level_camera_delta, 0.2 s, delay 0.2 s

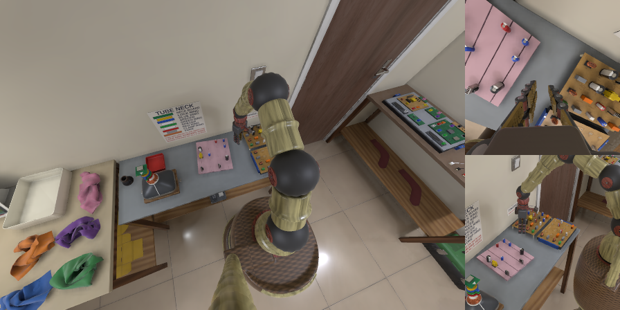R 47 901 617, 0 100 0, 67 0 75, 27. Camera 1001, 0 88 48, 100 0 0

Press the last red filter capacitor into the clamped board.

R404500520500537501500
